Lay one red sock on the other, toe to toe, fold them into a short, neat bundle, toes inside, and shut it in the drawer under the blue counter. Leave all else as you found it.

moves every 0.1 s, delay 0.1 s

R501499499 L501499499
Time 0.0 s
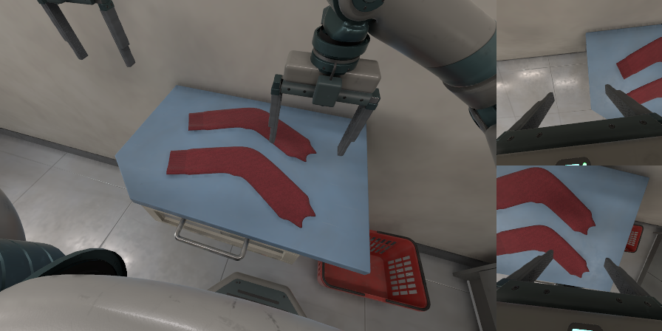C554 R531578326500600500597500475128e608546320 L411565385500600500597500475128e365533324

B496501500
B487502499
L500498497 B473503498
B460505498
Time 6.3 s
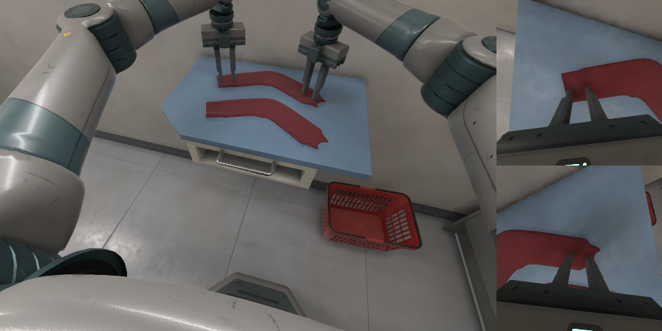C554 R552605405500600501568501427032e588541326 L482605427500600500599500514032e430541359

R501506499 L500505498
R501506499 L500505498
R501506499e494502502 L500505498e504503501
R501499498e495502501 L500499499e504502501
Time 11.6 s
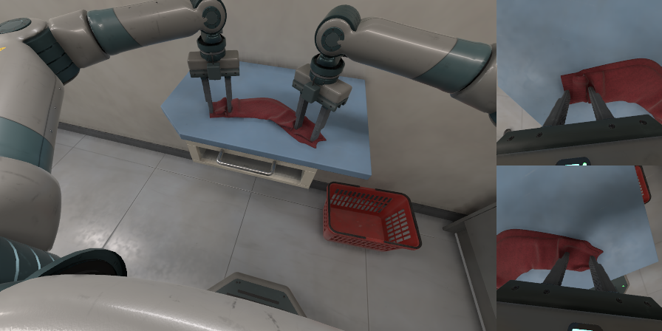C554 R543607363499600500564500424050e614545316 L479607388500600499600500507046e402544351

R500500499 L500498499
R501497499 L498490500
R502493498 L495480502
R505491496501501500500 L487472507
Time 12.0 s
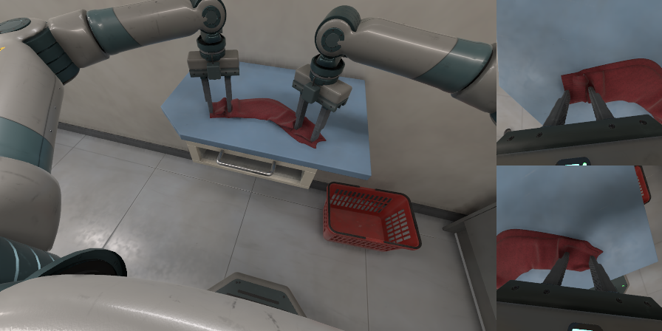C554 R543607363499600500564500424050e614545316 L479605388500600499600500507046e402544351

R507491494502501501500 L477469513e491483495
R510495493503501501500 L466471521
R511501493503500502500 L458474526
R509506494 L455476529
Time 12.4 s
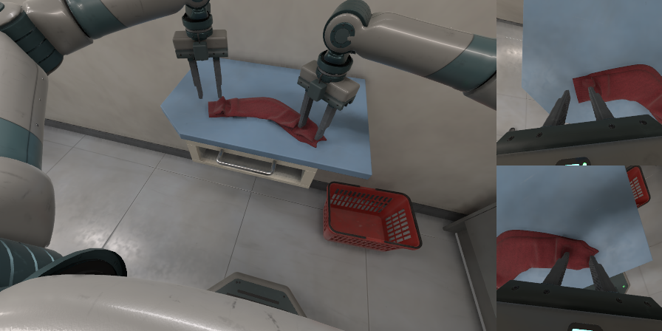C554 R546603362499600502564503423051e617543314 L470595394500600499600500507046e399538350

R506510496501500501500 L454477530
R503510497 L461481525
R501508499 L469485519
R501505499 L482490511
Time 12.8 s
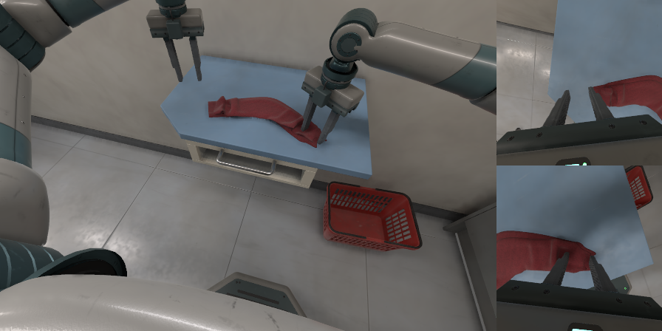C554 R548606361497600504564505423050e621545312 L455588403501600499600499507046e394535347

hold
R501505499500500500497
R501505499500500500490
hold
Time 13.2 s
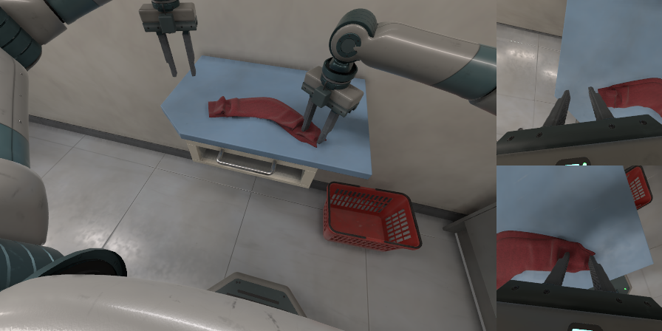C554 R548606361498600504564505423041e621545312 L452586406500600499600500507046e393535346

R501504499500500500509
hold
hold
hold
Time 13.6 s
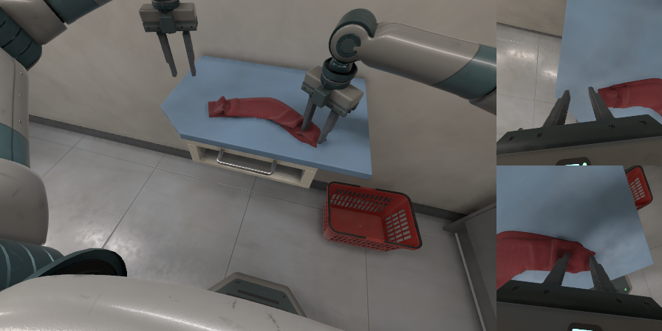C554 R548606361498600504564505423049e621545312 L452586406500600499600500507046e393535346

hold
L501499499
hold
L502499500
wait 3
R495505505499500501490e494500504
R490505511499500501490e488500510
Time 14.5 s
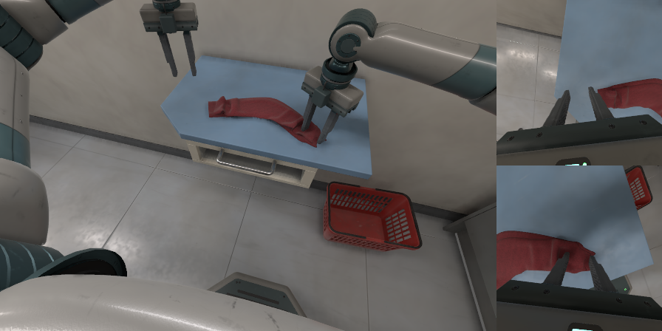C554 R548606361498600504564505423050e621545312 L452586406500600499600500507046e394535347

R489505513500500501490e486500509
R492504509500500500490e489503507 L500500499
R497504504500500500490
R499504501500500500490
